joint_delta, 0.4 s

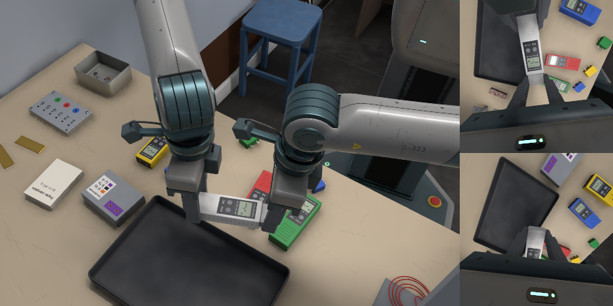R joints 113 48 -120 94 104 -77 -64, 637 -348 126, 0 0 -100, -97 -25 0, 44. L joints 97 -9 -94 69 98 -80 2, 602 -218 129, 3 -12 -99, -97 -25 0, 39. Torso joints 639. Camera 985 -122 794, -56 -26 -78, -42 91 0

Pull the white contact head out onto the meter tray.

R501500499500498499503490 L502545501570494501525490
